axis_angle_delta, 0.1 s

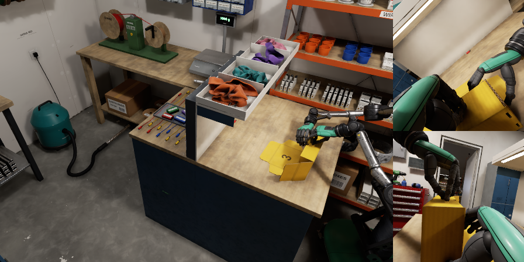R 481 -245 935, 0 75 -66, 66 50 57, 68, tips 13 4 124, 20 89 125, 4 86 125, -12 84 122, -27 85 109. L 478 -181 1015, 19 -10 -98, -85 48 -22, 0, tips 12 -41 119, 22 -49 125, 4 -48 124, -12 -51 122, -28 -87 109. Base. Camera 1021 976 1982, 5 -77 -63, -100 -7 1

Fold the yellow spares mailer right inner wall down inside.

right position: -0.3 0.5 -0.7; rotation: -0.66 0.56 0.50 9.0; gripper: 5.1; thumb: 0.2 0.8 0.1; index: 0.1 -0.4 0.0; middle: 0.0 0.0 0.0; ring: 0.0 0.0 0.0; little: 0.0 0.0 0.0
left position: 0.0 0.2 -0.9; rotation: 0.54 0.83 0.16 0.8; thumb: -0.1 0.1 0.0; index: 0.0 0.0 0.0; middle: 0.0 -0.1 0.2; ring: 0.0 0.0 0.0
base: 0.0 0.0 0.0
